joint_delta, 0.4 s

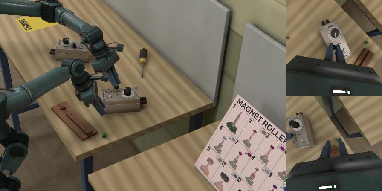R joints 94 46 -94 95 -105 70 46, 580 -218 136, 43 4 -90, 10 -99 0, 25. L joints 81 9 -78 66 -115 70 26, 626 -30 110, 41 -24 -88, -51 -86 0, 10. Torso joints 399. Base. Camera 674 -1520 1247, 3 78 -63, 100 -2 2

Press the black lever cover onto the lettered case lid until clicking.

L486500492497491484501490 B500500500
